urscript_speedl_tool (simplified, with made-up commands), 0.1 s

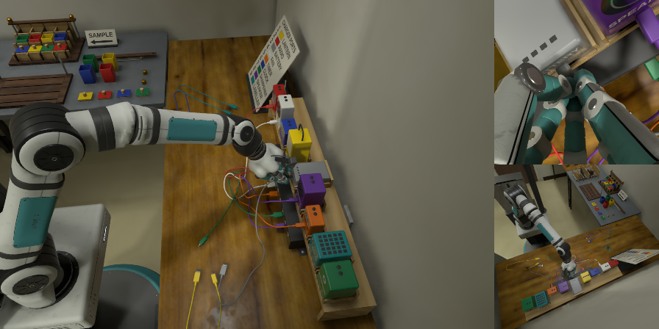R 113 795 589, 53 85 6, -84 53 -10, 0, tips 0 -10 142, 11 -6 152, 6 4 150, -6 4 150, -11 -5 152. Base. Camera 906, 1 78 63, 100 -1 0

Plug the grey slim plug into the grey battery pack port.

speedl(in_tool([0.001, -0.004, 0.002, 0.00, 0.00, 0.00]), a=5)
rq_move(230)
set_thumb([0.000, -0.011, 0.007])
set_index([0.045, -0.014, 0.030])
set_middle([0.029, 0.035, 0.028])
set_ring([-0.028, 0.027, 0.032])
set_little([-0.036, -0.004, 0.028])
set_base([-0.003, 0.000, 0.00])
